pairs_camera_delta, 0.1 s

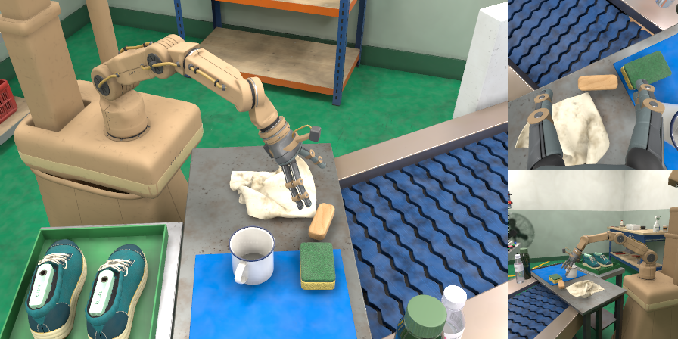R 118 26 1104, 57 74 35, -37 62 -69, 106, tips 0 -63 122, 10 62 123, -10 62 123. Camera 1586, -3 -76 -65

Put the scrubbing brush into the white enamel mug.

position x=+1 y=+13 z=+11 rotation rx=+0.1 ry=+0.0 rz=+0.0 index index_x=+0 index_y=+0 index_z=+0 middle middle_x=+0 middle_y=+0 middle_z=+0
